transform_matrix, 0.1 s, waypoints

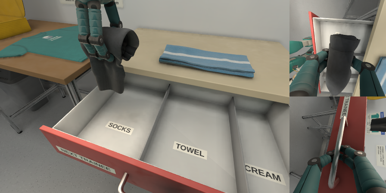R 270 14 712, 74 57 -37, 29 22 93, 0, tips 0 -3 143, 12 3 145, -12 0 143. L 430 201 919, -1 0 -100, 100 0 -1, 11, tips 0 18 144, 12 -9 146, -12 -10 146. Base. Head 20 40. Camera 188 30 1038, 72 26 -64, 34 -94 0
right matrix: -0.611 0.293 0.735 0.270 0.792 0.224 0.568 0.014 0.002 0.929 -0.369 0.712; gripper: 0.000; thumb: 0.000 -0.003 0.143; index: 0.012 0.003 0.145; middle: -0.012 0.000 0.143
left matrix: -0.001 1.000 -0.010 0.430 1.000 0.001 0.002 0.201 0.002 -0.010 -1.000 0.919; gripper: 0.011; thumb: 0.000 0.018 0.144; index: 0.012 -0.009 0.146; middle: -0.012 -0.010 0.146
base: 0.000 0.000 0.000
head: 0.351 0.698

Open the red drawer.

right matrix: -0.632 0.302 0.714 0.252 0.775 0.247 0.581 0.013 -0.001 0.921 -0.390 0.715; thumb: 0.000 0.019 0.129; index: 0.012 -0.016 0.134; middle: -0.012 -0.012 0.136
left matrix: -0.008 1.000 -0.007 0.430 1.000 0.008 0.007 0.201 0.007 -0.007 -1.000 0.920; gripper: 0.000; thumb: 0.000 0.008 0.141; index: 0.012 -0.002 0.143; middle: -0.012 -0.001 0.142
base: 0.000 -0.001 0.000
head: 0.339 0.694
